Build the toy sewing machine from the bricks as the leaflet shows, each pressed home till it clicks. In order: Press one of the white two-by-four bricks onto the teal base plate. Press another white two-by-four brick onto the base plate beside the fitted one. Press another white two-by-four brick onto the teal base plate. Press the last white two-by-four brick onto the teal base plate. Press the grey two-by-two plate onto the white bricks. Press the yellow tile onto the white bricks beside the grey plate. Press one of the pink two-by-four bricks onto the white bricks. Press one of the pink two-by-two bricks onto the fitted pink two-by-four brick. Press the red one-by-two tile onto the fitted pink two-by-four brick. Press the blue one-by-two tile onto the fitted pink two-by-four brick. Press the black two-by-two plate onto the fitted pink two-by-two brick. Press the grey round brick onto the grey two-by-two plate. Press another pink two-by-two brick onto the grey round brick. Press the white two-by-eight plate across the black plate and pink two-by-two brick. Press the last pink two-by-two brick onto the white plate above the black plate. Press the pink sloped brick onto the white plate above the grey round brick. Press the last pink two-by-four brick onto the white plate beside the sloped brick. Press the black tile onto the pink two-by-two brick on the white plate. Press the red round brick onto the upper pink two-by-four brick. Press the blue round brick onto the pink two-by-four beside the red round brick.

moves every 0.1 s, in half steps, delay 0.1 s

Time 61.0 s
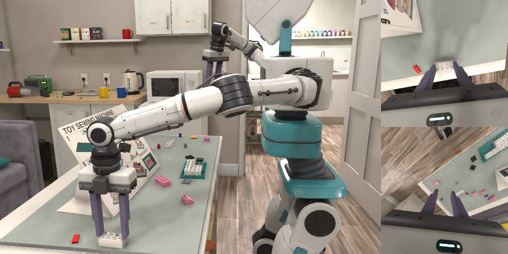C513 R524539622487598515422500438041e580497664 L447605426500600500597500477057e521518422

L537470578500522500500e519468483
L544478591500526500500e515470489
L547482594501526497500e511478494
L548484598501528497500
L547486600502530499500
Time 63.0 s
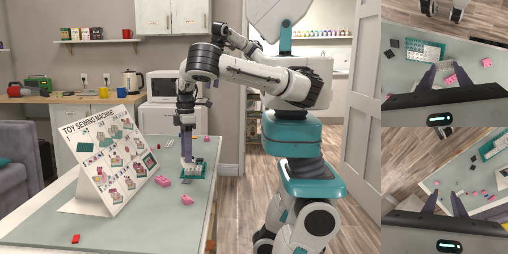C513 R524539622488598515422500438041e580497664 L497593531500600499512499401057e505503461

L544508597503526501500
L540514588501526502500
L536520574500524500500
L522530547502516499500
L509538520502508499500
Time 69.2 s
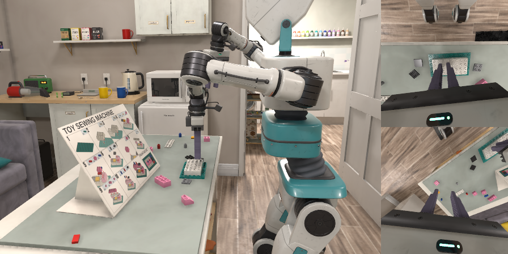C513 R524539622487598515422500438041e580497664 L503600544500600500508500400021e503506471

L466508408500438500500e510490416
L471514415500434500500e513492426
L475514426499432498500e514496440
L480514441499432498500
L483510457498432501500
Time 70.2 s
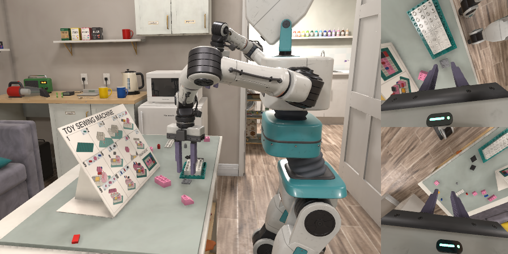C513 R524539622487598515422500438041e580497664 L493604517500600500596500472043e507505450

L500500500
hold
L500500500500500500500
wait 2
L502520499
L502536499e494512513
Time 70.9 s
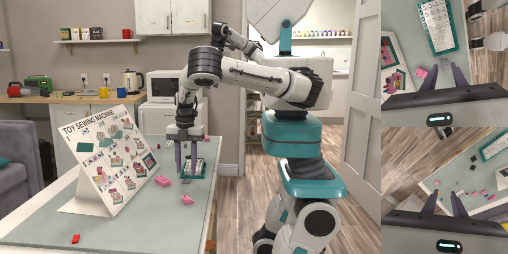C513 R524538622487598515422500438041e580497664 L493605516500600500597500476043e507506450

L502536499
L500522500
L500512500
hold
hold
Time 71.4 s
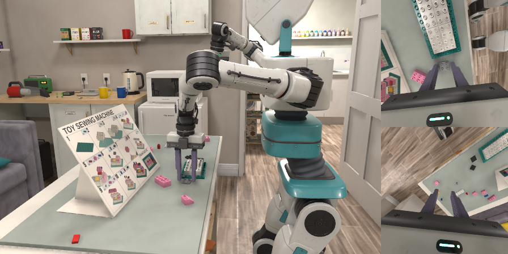C513 R524539622487598515422500438041e580497664 L493611516500600500597500476043e506508451

L501500502500500500460
L500500500500500500460
L500500500500500500460
L500500500500500500462
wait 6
L503478508500498500500
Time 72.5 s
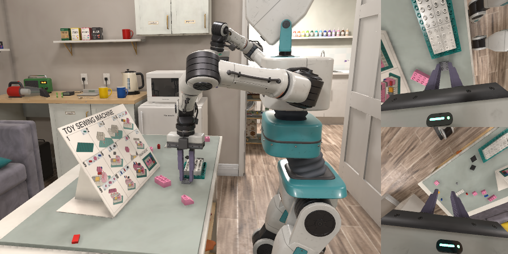C513 R524539622487598515422500438041e580497664 L493611517500600500597500476025e506508451

L508456518500494500500
L517446543498490501500
L524450564497486499500
L522468564500486500500
L520490552502488499500
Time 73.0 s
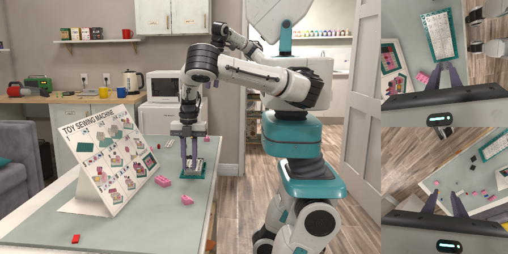C513 R524539622487598515422500438041e580497664 L498599528500600499599500485025e505502460

L510508530
L503518509
L500516500
L499508498
hold
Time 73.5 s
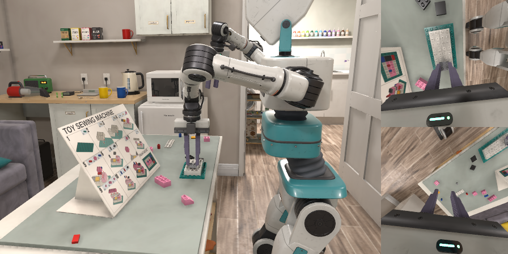C513 R524539622487598515422500438041e580497664 L499602532500600500599500488025e504504464

hold
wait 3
L499504503
L499506503503500501500
L500506500
L500506500
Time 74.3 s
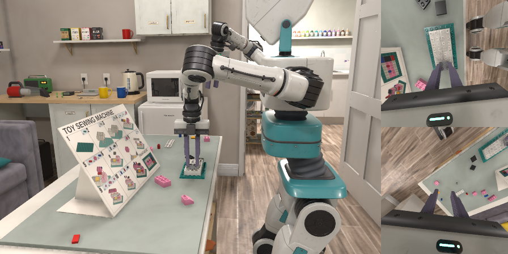C513 R524539622487598515422500438041e580497664 L499603532500600501599500488025e504504463

L500508500
L500512500e499500509
L500514500
L500518500
L500516500
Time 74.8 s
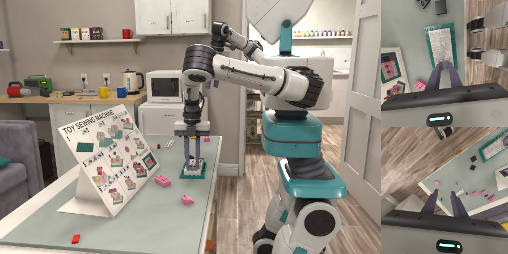C513 R524538622487598515422500438041e580497664 L499605532499600501599501488025e504504464

hold
L500506500
L500502500
L500500500
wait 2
L500500500500500500510
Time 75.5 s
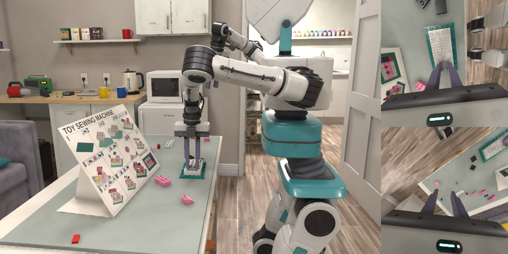C513 R524539622487598515422500438041e580497664 L499605532499600501599501488025e504504464

hold
hold
hold
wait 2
R496510508500504500508 L501488497
R492530520497510499500 L500466494499504498500
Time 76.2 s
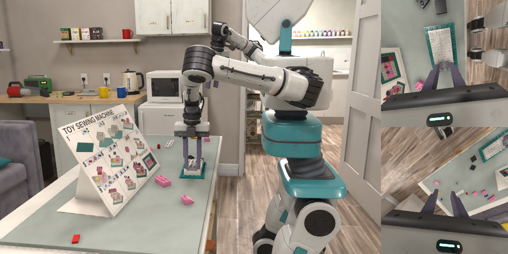C513 R523539622488598515421500438041e580498664 L499604532500600501599501488035e504504464

R484552533497516497500 L501444478497508499500
R476570548497518497500 L502428455496514501500
R474580555495518498500 L501420436494518502500
R473584558496518499500 L503420427494520500500
R471586558496520499500 L503424423494520500500
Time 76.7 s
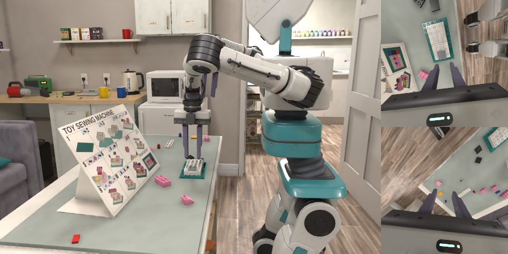C513 R518556633492599513413500450049e583508667 L499587522499600499597501477035e510495450

R471586558495522498500 L504426418494520500500e546470425
R471586558495524498500e501518504 L503426416494522500500e549474428
R469586559496524499500 L503426416494524500500e551482432
R469586559496524501500 L503426416492526503500
R471586558496524499500 L501428415492526503500
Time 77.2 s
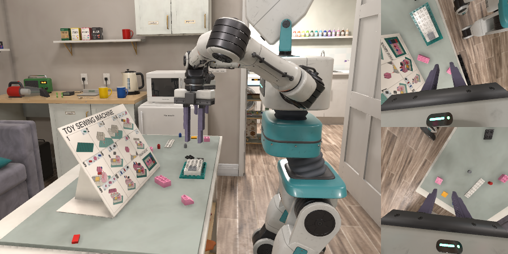C513 R510579649497600509405500470049e583514668 L500567499497600495590501457035e524489430

R470582555496524499500 L501428415492526503500
R471576550494522502500 L500430413492526503500
R476564542494522502500 L501432417492524503500
R482548534496522501500 L502436425492524503500e544508462
R486534522496520501500 L501446436492524503500e538506470
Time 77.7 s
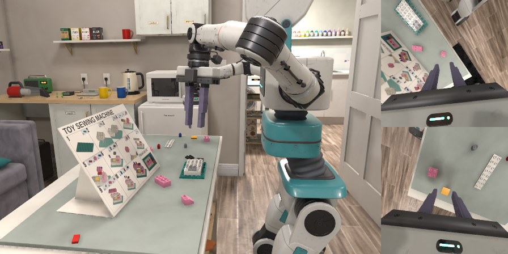C513 R503601664500600504400500494049e577518667 L501546475491599491576501435035e538492415

R491520511496518501500 L499460448493522504500e530508477
R496510506496518501500 L498472463495520504500
R497504503496516501500 L499482479495520504500
R498500501496512501500 L499492490495518504500
R499500498498506501500 L499496496497518503500
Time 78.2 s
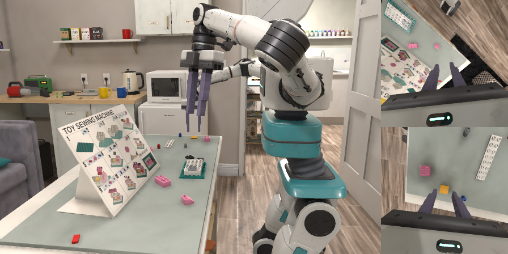C513 R502604665500600500400500508049e575519667 L501539467485598489563501422035e543494410

R500500500 L497498499498514501500
L497500499498506501500
hold
hold
R501520497
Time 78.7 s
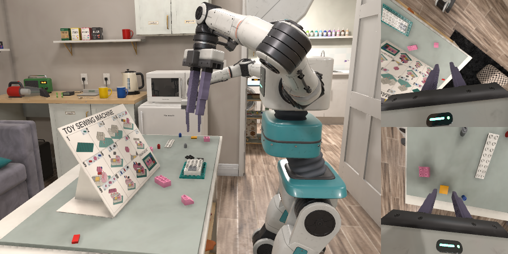C513 R502604665500600500400500510049e575519667 L500539466484598489556500417035e544495410

R505538496500502500500e493500498
R504538499e493502498
R500524500
R500514500
R500506500
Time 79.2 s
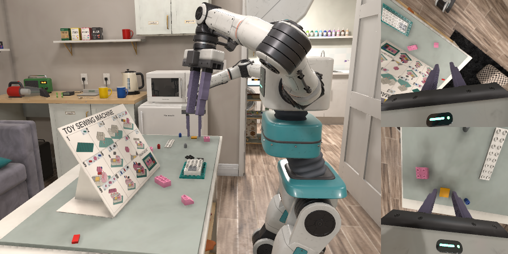C513 R503611665500600500401500510049e574520667 L500539466484598489557500418035e544495410

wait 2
R500500500500500500460
R500500500500500500460
R500500500500500500460
hold
R500500500500500500460
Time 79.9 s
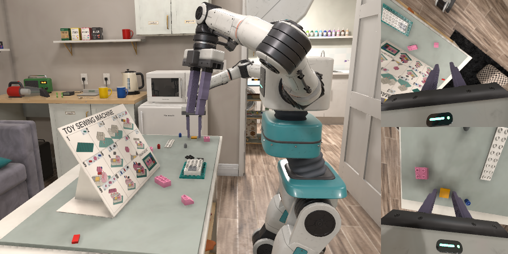C513 R503612665500600500401500510032e574520667 L500539466484598489557500418035e544495410

R500500500500500500490
R500500500500500500490
R500500500500500500490
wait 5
R501480489
R500462475
R500458443 L502500499
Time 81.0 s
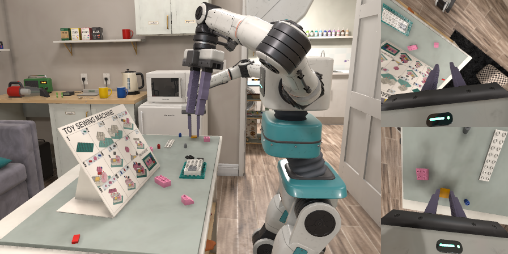C513 R503608662499600500401499510031e575519667 L500539466484598489557500418035e543495410

R498466412
R496474396499500498500
R497478391
R501482390e463480485
R498484389
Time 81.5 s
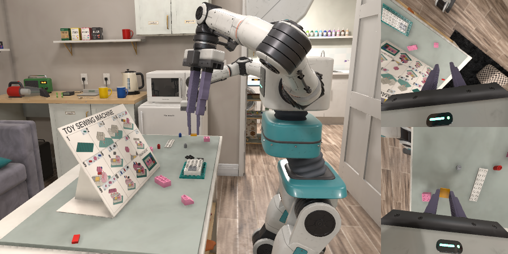C513 R502600632500600500401500511031e569515664 L500538466484598489557500418035e544495410

R498486389
R499488391
R497488391
R498490389e437482458
R497492387e435478450
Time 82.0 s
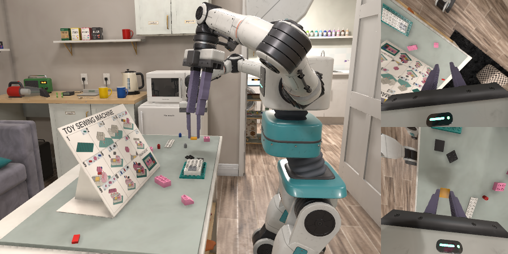C513 R502597602500600500401500511031e553511656 L500539466484598489557500418035e544495410

R498492389
R498492389
R499494391498502501500
R496496389
R496498389
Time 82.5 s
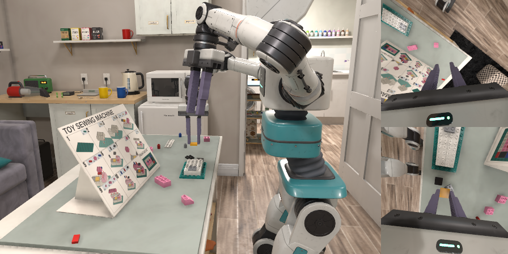C513 R501595572500600500401500512031e536508638 L500539466484598488557500418035e544495410

R496500389e445498413
R497504391e453496411
R499508397
R499514410
R497522436
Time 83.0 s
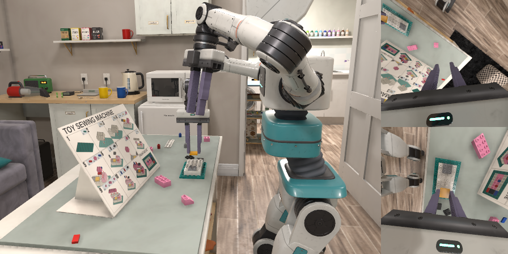C513 R500597547500600500401500512031e524509615 L500539466484598489557500418035e544495410

R497528461
R501526483
R501520496
hold
hold
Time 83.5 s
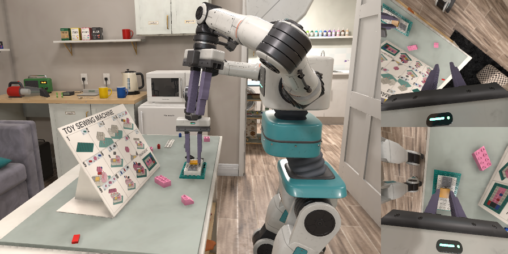C513 R500603541500600500401500511031e522512610 L500539466484598489557500418035e544495410

hold
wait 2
R497502497
R496504495498500501500
R498504494
R499504496
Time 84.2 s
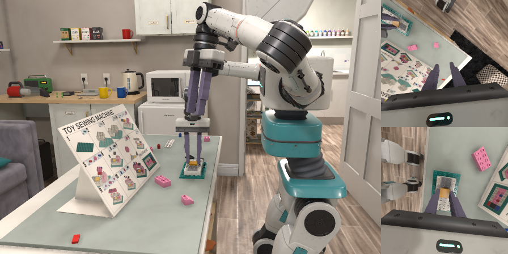C513 R500603540500600499401500511031e521513610 L500539466484598489557500418035e544495410

R499504498
R500506500
R500506500
R500508500
R500508500
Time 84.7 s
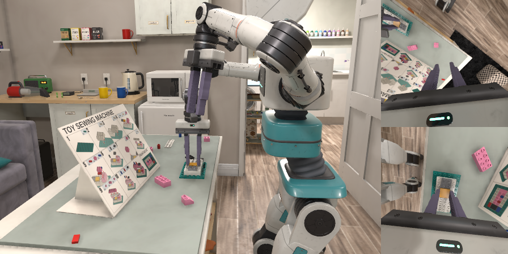C513 R500604540500600499401500511031e521514609 L500539466484598489557500418035e544495410

R500510500
R500512500
R500510500
R500504500
R500500500
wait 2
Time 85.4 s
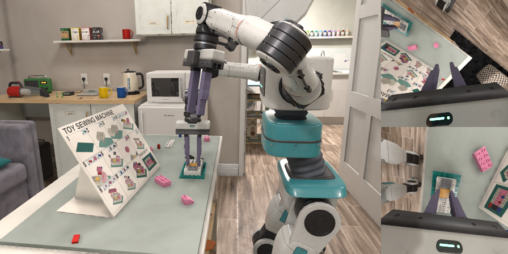C513 R500605540500600499401500512031e521514609 L500539466484598489557500418035e544495410

R500500500500500500510
R500500500500500500509
hold
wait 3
R500494500
R500486500
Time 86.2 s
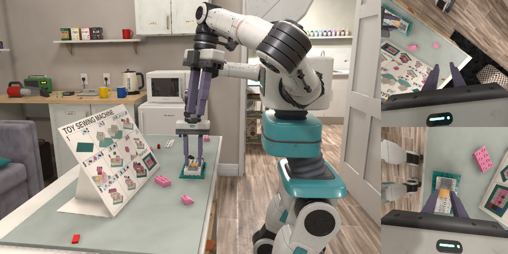C513 R500605540500600499401500512040e521514609 L500539466484598489557500418035e544495410

R500484500500500500473
hold
hold
hold
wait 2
R500502500
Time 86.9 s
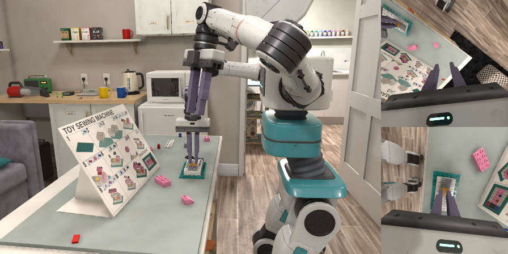C513 R500603540500600499401500512013e521513610 L500539466484598489557500418035e544495410

R502506499
R502510499
R500510500
R498510501
R500510500
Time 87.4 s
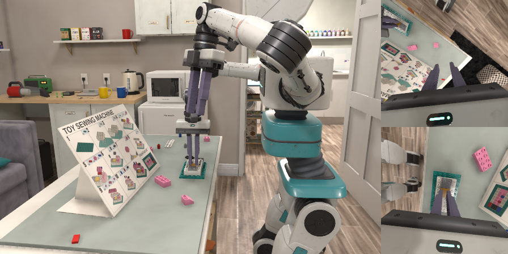C513 R500605540500600499401500512013e521514609 L500539466484598489557500418035e544495410

R500512500
R500518500
R500518500
hold
R500514500
R500504500
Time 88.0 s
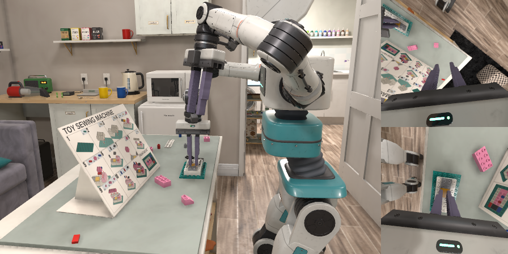C513 R500605540499600499401499512013e521514609 L501539466483598489557500418035e544495410

R500500500
hold
hold
hold
hold
R501476504501498502500 L492520513501500497540
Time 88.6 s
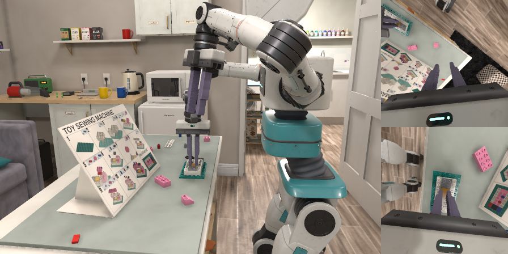C513 R500605540500600499401500512013e521514609 L500539466484598489557500418035e544495410

R505452513503494501500 L482540529503500497540
R510436537502490499500 L472560543503498497540
R519430561504488499500 L466574554501498497540
R523428579504486499500e536452568 L462582562503500497524e448496541
R526430584506484498500 L462584563503500497500e447498543
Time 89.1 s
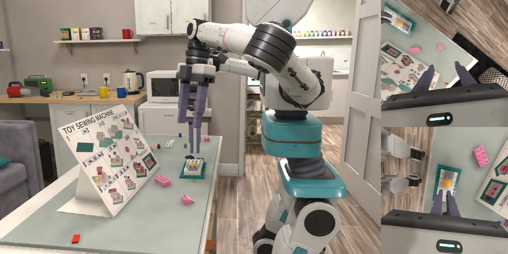C513 R503590550499600501400499504013e527504621 L494553477487599490557499418075e533494417

R527432584506482498500 L462584562505500496500e445506548
R527434586506482498500 L462584562505500496500
R526434588506480500500 L460584562505498496500
R527434590506480500500 L461584564505498496500
R527436590508480497500 L462584562505498496500
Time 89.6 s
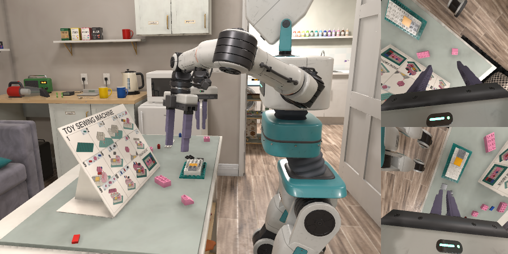C513 R510572573498600505401498486013e542496641 L483576494492599493558499419081e517499432

R527438590508478499500 L462584562505500496500
R527438590508478499500e571490554 L461580560506500498500e457534561
R527438590506478500500e574494549 L464574555506500498500
R529438592506478500500 L471560546503498497500
R527440590506480500500 L478548535503498497500
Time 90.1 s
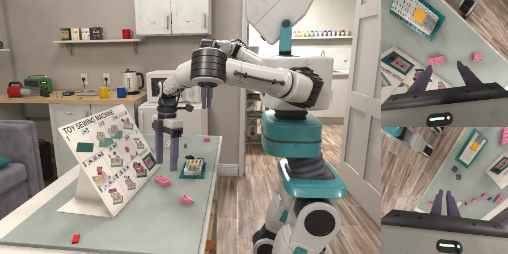C513 R517555598495599509406499466013e562495656 L474598509496600496559499419081e507509448

R525444585506480500500 L485530524504500499500
R522448577507480502500 L492518513504500499500
R518456566507482502500 L496508508505498496500
R513468551507484502500 L498504505
R507480532506484500500
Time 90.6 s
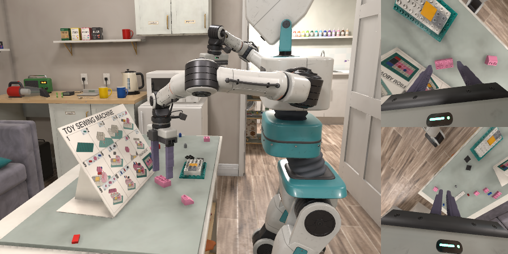C513 R523540619491599513414499449013e576499663 L471604514500600500560500420081e505513451

R502488518506484500500
R501494508505484502500e509496501
R499498504503486503500
R501500502503492501500
hold
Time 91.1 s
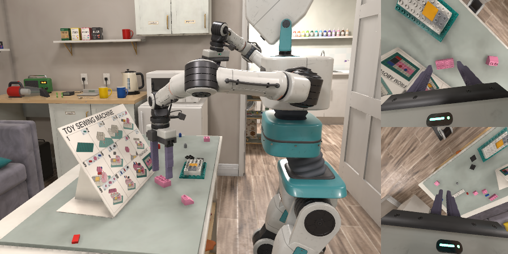C513 R524539622488598516422500438013e578500664 L471604514500600500560500420081e505513451

hold
hold
L502520499
L501538497
L501538497
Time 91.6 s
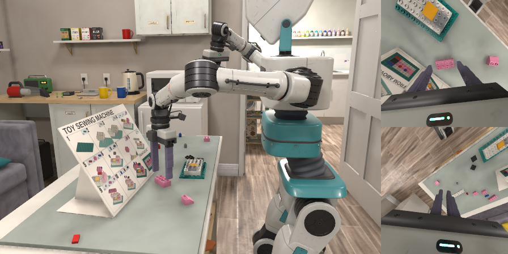C513 R524539622488598516422500438013e578499664 L471608514500600500560500420081e504515452

L500524500
L500512500
L502506499
L500504500
L500502500
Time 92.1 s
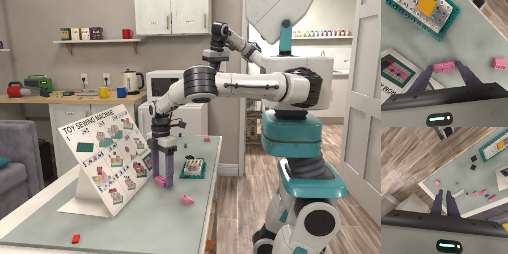C513 R524539622488598516422500438013e578499664 L471611514500600500560500420081e504517452

hold
L500498500500500500460
L500498500500500500460
L500500500500500500460
L500500500500500500460
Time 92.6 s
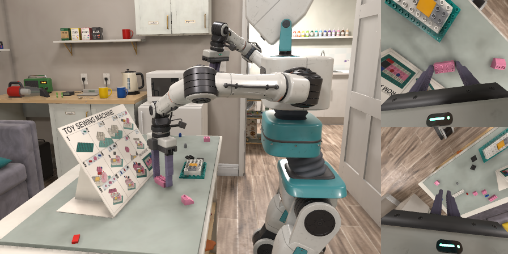C513 R524539622488598516422500438013e578499664 L471611514500600500560500420063e504517452

L500500500500500500490
L500500500500500500490
L500500500500500500490
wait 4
L504478505500494500500
L511456515500486500500
L529448541500476500500
L546450567500466500500e496462539
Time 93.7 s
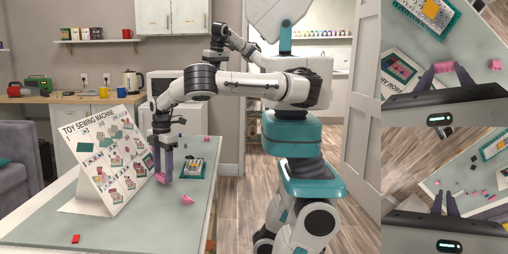C513 R524539622488598516422500438013e578499664 L473605516499600500565500424063e504513453

R498500501 L559458581499460498500
L563468584501458497500
L563478586502454499500
L562482589500454500500
L562490589500456500500
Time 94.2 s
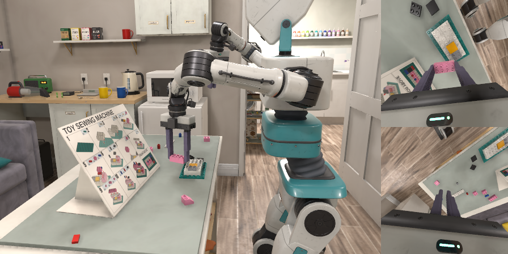C513 R524538622488598516422500438013e578499664 L491596541500600499591500459063e503506471

L557502582502458499500
L547518564502462499500
L532530544502468499500e503508547
L516530522502482499500
L504524507
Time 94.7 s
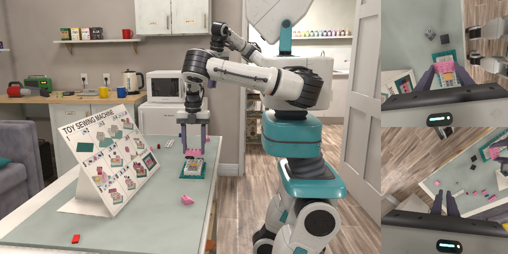C513 R524538622488598516422500438013e578499664 L502600556500600500599500487063e504507486

L500516500
hold
L500502500
hold
hold
hold
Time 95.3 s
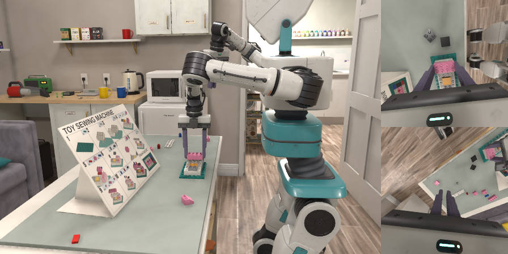C513 R524539622488598516422500438013e578499664 L502603556500600500599500488063e503508486

hold
L498504501
L498506501
L500506500
L500506500
L500508500
L500510500
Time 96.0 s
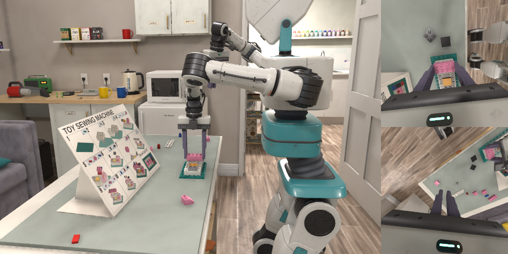C513 R524539622488598516422500438013e578499664 L501604556500600500599500488063e503509487

L500512500
L500518500
L500522500500500500500
L500526500
L499526498
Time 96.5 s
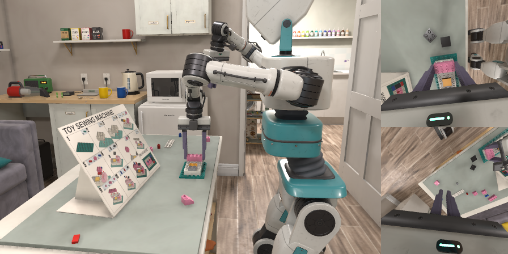C513 R524538622488598516422500438013e578499664 L501605556500600500599500488063e503510487

L499520498
L499510498
L499504498
L500502500
hold
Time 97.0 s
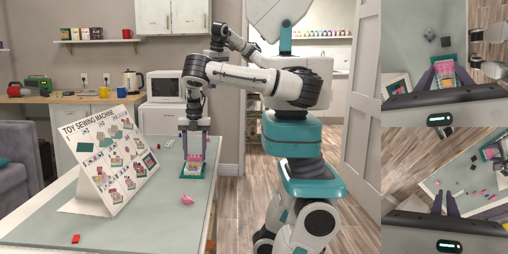C513 R524539622488598516422500438013e578500664 L501605556500600500599500488063e503510487

hold
R500500500
L500500500
hold
hold
hold
L500500500500500500510
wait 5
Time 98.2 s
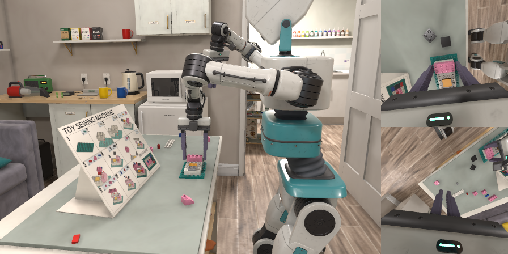C513 R524539622488598516422500438013e578499664 L501605556500600500599500488073e503509487

R500502500500500500536
R499518509501504502500 L500482500
R496540518503512501500 L501458497
R495566529503516503500 L501438478498504501500
R493584536503518503500 L499428454498510501500
R493594542505520502500 L498426433496514499500
